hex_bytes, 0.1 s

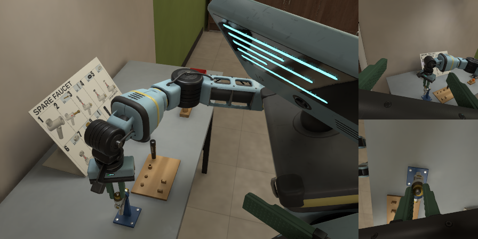R -167 636 475, 0 100 0, -99 0 -10, 18. L 44 257 141, -71 7 70, 70 14 70, 110. Base. Camera 795, 0 62 79, 100 -1 0

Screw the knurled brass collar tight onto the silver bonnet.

800800800802800A92E4A800800800800800800000800800800
